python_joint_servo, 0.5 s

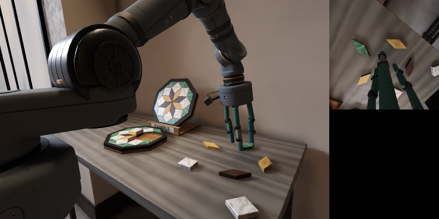R joints 25 -24 48 85 -20 48 4, 665 -103 64, 11 -9 -99, -22 -97 6, 56. Torso joints 768. Base. Camera 70 -330 317, 70 68 -21, 69 -72 -6
arm.servo_j([0.434, -0.412, 0.843, 1.480, -0.351, 0.832, 0.078])
arm.gripper.move(0.056)
torso.move(0.768)
base.move(0.000, 0.000, 0.000)

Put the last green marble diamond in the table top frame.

arm.servo_j([0.434, -0.411, 0.844, 1.479, -0.353, 0.832, 0.079])
base.move(0.000, -0.008, 0.000)
